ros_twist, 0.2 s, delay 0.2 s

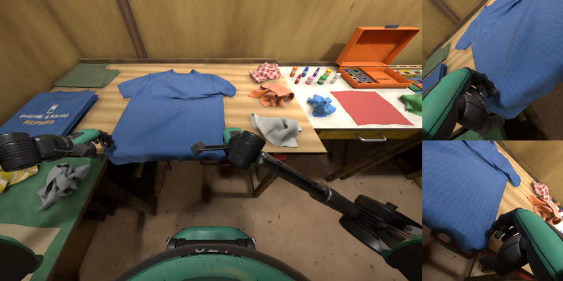R 411 -58 853, 9 -1 -100, 100 0 9, 39, tips 15 20 124, 21 74 125, 4 74 125, -13 75 122, -28 76 110. L 405 372 852, 7 0 -100, -100 1 -7, 39, tips 15 -20 125, 21 -74 125, 4 -74 125, -13 -75 122, -28 -77 109. Base. Head 0 46. Camera 137 0 1278, 60 0 -80, 0 -100 0

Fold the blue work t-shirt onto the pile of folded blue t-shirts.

right_twist: {linear: {x: 0.052, y: -0.036, z: 0.085}, angular: {x: 0.00, y: -0.09, z: 0.04}}
right_gripper: {position: 0.039}
right_thumb: {thumb_x: 0.000, thumb_y: 0.000, thumb_z: 0.000}
right_index: {index_x: 0.000, index_y: 0.000, index_z: 0.000}
right_middle: {middle_x: 0.000, middle_y: 0.000, middle_z: 0.000}
right_ring: {ring_x: 0.000, ring_y: 0.000, ring_z: 0.000}
right_little: {little_x: 0.000, little_y: 0.000, little_z: 0.000}
left_twist: {linear: {x: 0.015, y: -0.030, z: 0.078}, angular: {x: 0.00, y: -0.05, z: -0.13}}
left_gripper: {position: 0.039}
left_thumb: {thumb_x: 0.000, thumb_y: 0.000, thumb_z: 0.000}
left_index: {index_x: 0.000, index_y: 0.000, index_z: 0.000}
left_middle: {middle_x: 0.000, middle_y: 0.000, middle_z: 0.000}
left_ring: {ring_x: 0.000, ring_y: 0.000, ring_z: 0.000}
left_little: {little_x: 0.000, little_y: 0.000, little_z: 0.000}
cmd_vel: {linear: {x: 0.000, y: 0.000}, angular: {z: 0.00}}
head: {pan: 0.00, tilt: 0.00}
